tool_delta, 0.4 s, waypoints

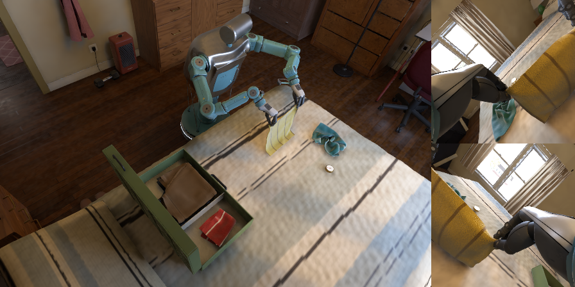R 424 1177 1083, 25 94 -22, 71 -33 -62, 0, tips 16 33 124, 25 44 124, 5 46 125. L 608 1177 1244, 16 94 -29, -46 33 83, 0, tips 15 -43 125, 21 -53 126, 5 -43 123. Base. Camera 1409, 6 79 61, 100 -7 0

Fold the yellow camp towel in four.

R505456511501500500500t501518494i494491496m500495497 L509544511499500500500t502479492i499515494m500502499 B500500500
